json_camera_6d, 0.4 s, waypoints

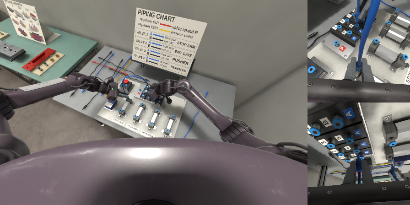R -27 -72 742, -50 0 87, -62 70 -36, 11. L -181 -48 736, 74 24 63, 12 88 -47, 11. Base. Head 0 62. Camera 1564, 0 -47 -88
{"right": {"position": [-0.027, -0.072, 0.742], "rotation": [0.606, 0.715, 0.349, -0.618, 0.699, -0.359], "gripper": 0.011}, "left": {"position": [-0.181, -0.048, 0.736], "rotation": [0.664, -0.419, -0.620, 0.115, 0.876, -0.468], "gripper": 0.011}, "base": [0.000, 0.000, 0.000], "head": [0.001, 1.081]}

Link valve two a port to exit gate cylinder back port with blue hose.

{"right": {"position": [-0.025, -0.072, 0.742], "rotation": [0.606, 0.714, 0.349, -0.618, 0.700, -0.359], "gripper": 0.000}, "left": {"position": [-0.179, -0.049, 0.736], "rotation": [0.663, -0.419, -0.620, 0.115, 0.876, -0.468], "gripper": 0.000}, "base": [0.000, 0.000, 0.000], "head": [-0.001, 1.082]}
